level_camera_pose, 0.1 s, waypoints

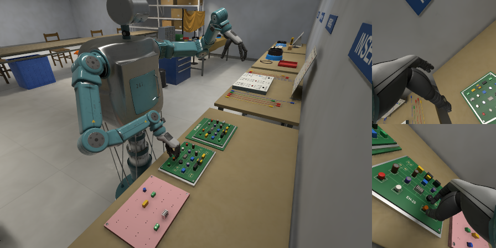R -57 641 717, 4 100 -2, 85 -4 -53, 8, tips 15 31 124, 15 64 125, 7 43 67. L 261 233 1069, 0 100 0, -88 0 48, 96, tips 15 12 123, 21 -106 124, 4 -106 125. Base. Camera 682, 1 53 85, 100 -1 0
R486660429504600498585496447008t500500500i500500500m500500500 L565558517500600500412500548096t500500500i500500500m500500500 B500500500

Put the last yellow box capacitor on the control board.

R478655412504600498585496447009m500501506 L565559517500600500412500548096
